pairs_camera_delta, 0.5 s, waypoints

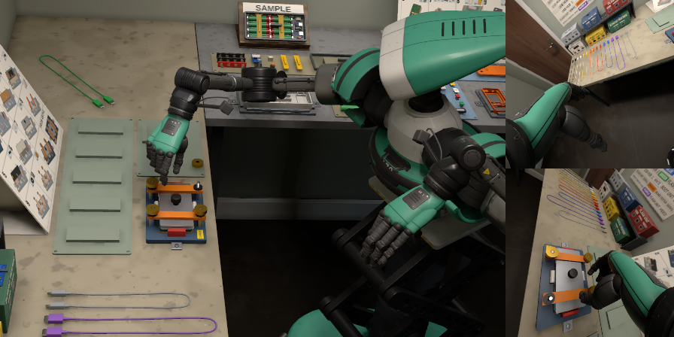R -190 14 1946, -10 81 57, -43 48 -76, 23, tips 15 20 124, 15 74 125, 7 44 74, -10 40 66, -22 39 60. L 257 142 1553, -10 80 59, 88 -20 43, 96, tips 15 12 123, 21 -106 124, 4 -106 125, -13 -107 122, -28 -104 102. Base. Camera 1247, 10 -81 -58

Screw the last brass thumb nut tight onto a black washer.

R: position x=+51 y=-66 z=+131 rotation rx=+2.8 ry=-21.2 rz=-15.8 grip=-1 thumb thumb_x=+0 thumb_y=+0 thumb_z=+0 middle middle_x=+0 middle_y=+0 middle_z=+0 ring ring_x=+0 ring_y=+0 ring_z=+0 little little_x=+0 little_y=+0 little_z=+0 | L: position x=+0 y=+0 z=+0 | base forward=+0 left=+0 turn_left=+0.0
